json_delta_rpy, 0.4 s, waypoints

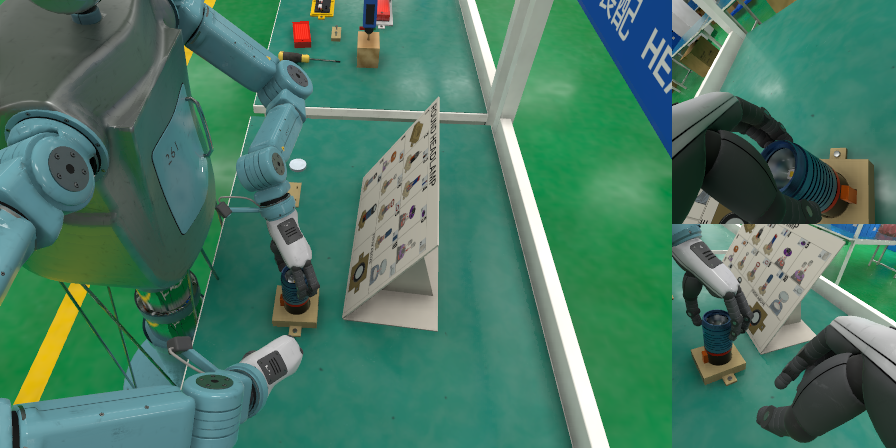R 301 -308 183, -27 40 -88, 83 56 0, 12, tips 16 28 124, 15 66 125, 6 43 74. L 319 -103 107, 0 -1 -100, -64 77 -1, 59, tips 15 -10 124, 23 -84 125, 6 -84 125. Base. Camera 414 -670 904, -2 67 -75, 100 4 1

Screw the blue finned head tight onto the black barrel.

{"right": {"position": {"x": 0.0, "y": -0.1, "z": -0.1}, "grip": 0.12, "thumb": {"thumb_x": 0.2, "thumb_y": 0.0, "thumb_z": -0.5}, "index": {"index_x": -0.2, "index_y": -0.1, "index_z": 0.0}, "middle": {"middle_x": 0.4, "middle_y": 0.5, "middle_z": 0.1}}, "left": {"position": {"x": 0.9, "y": -0.1, "z": 0.8}, "rotation": {"roll": 0.2, "pitch": -0.2, "yaw": 44.8}, "thumb": {"thumb_x": -0.3, "thumb_y": 0.0, "thumb_z": 0.0}, "index": {"index_x": 0.0, "index_y": -0.2, "index_z": 0.0}, "middle": {"middle_x": 0.0, "middle_y": -0.2, "middle_z": 0.0}}}
